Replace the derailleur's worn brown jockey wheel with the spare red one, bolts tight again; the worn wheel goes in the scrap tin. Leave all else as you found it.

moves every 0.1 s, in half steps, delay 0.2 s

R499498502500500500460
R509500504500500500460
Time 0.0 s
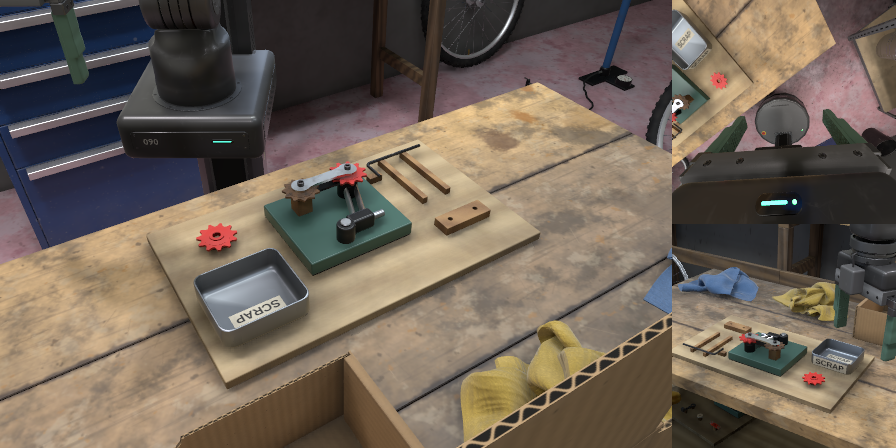C541 R418572390500600500400500500110e433482476

R526504506500502500460
R546508508500508500500
R567512509500516500500
R579514512500526500460
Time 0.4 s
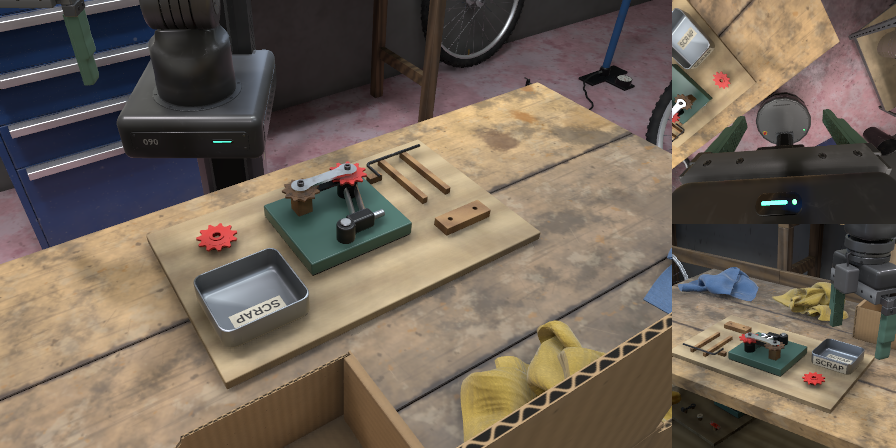C541 R421573391500600500400500501099e434482477

R583514513498534499460
R583514513498542499467
R583514513501550498500
R582516511501556498500
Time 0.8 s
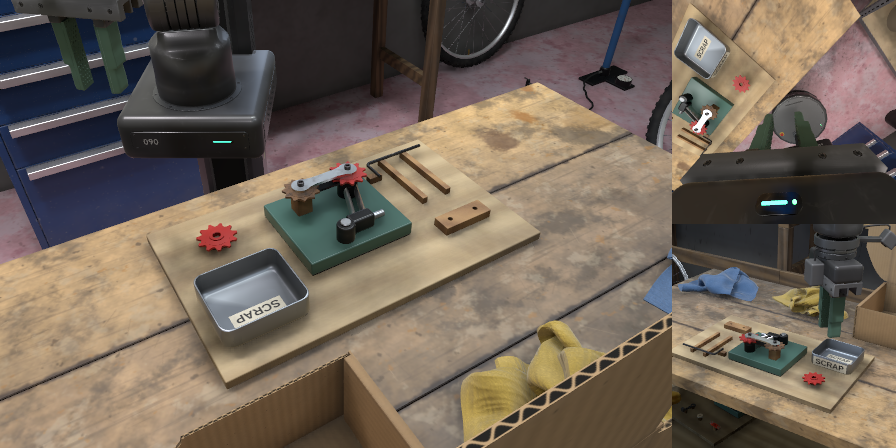C541 R439576393499600500403499523019e437482479

R582518511500560500500
R581518513500564500500
R581516513499564497500
R581518513499564497500
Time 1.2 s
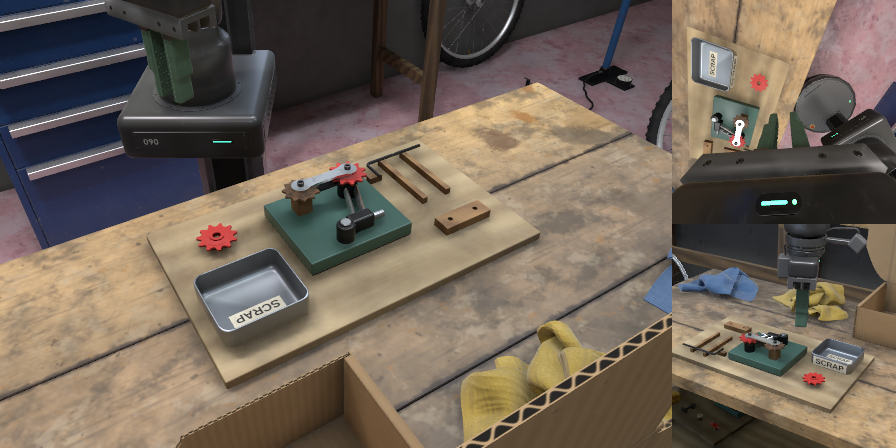C541 R455579395499600500418499557016e442482478

R581520513501562498500
R582522511500558500500
R579524512498552499500
R577526511499546497500
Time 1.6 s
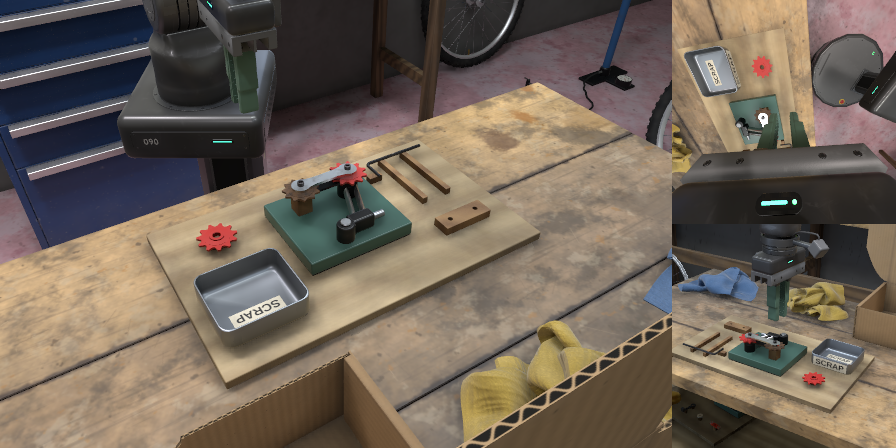C541 R476584398500600500460500591016e447483476

R577526513501538498500
R569526510501528498500
R559522508500518500500
R542518508500508500500
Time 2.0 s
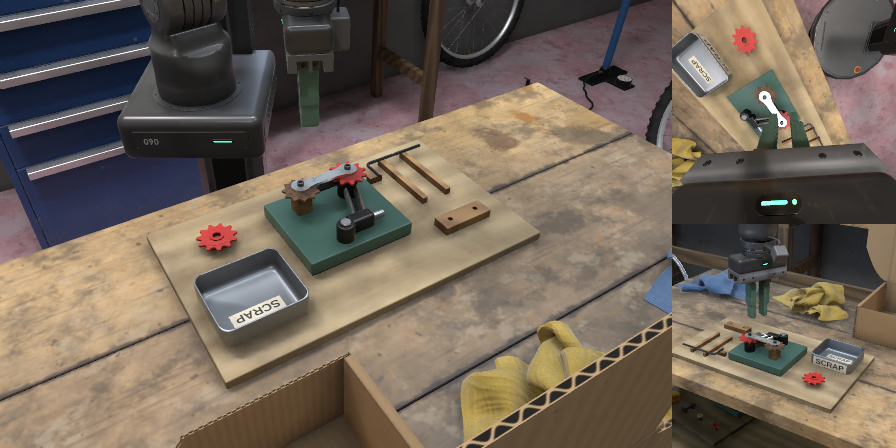C541 R493590401500600500491500600016e455486473

R528512507
R514506503499502497500
hold
hold
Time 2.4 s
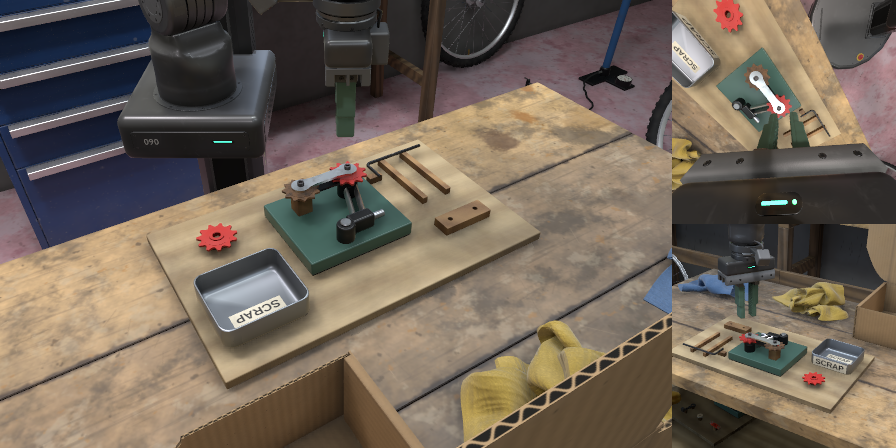C541 R502594402499600500497500600016e461488470

hold
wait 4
R497496503
hold
hold
